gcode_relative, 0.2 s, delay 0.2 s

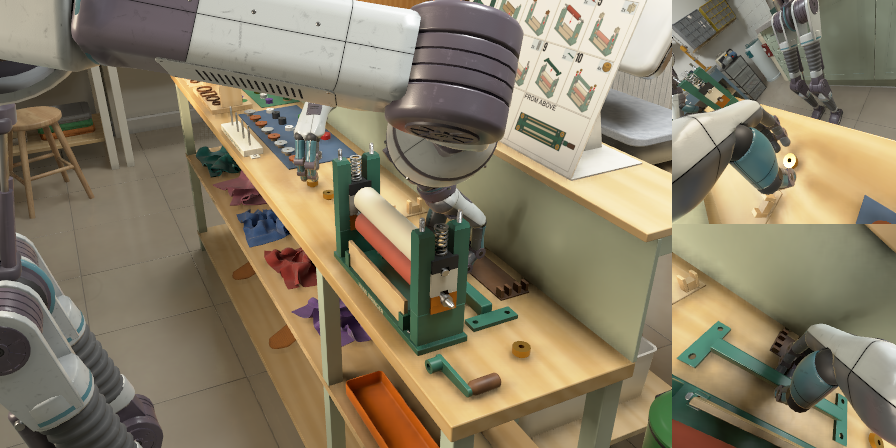R 641 -91 21, -22 0 -98, 98 0 -22, 17, tips 21 39 152, 34 77 154, 9 77 154. L 569 397 40, 0 0 -100, 56 83 0, 40, tips 21 -28 153, 33 -88 154, 9 -88 155. Base. Camera 77 -1002 672, 32 82 -47, 92 -38 -4

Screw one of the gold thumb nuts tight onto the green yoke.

T1 G91 G1 X-0.7 Y3.4 Z32.4 A0.0 B0.0 C-0.3 S1.3
T2 G91 G1 X0.1 Y0.2 Z-8.7 A0.0 B0.0 C0.0 S38.0
T2 M100 (thumb) 0.4 -3.4 -0.1
T2 M100 (index) 0.0 1.6 0.0
T2 M100 (middle) 0.0 2.8 -1.2
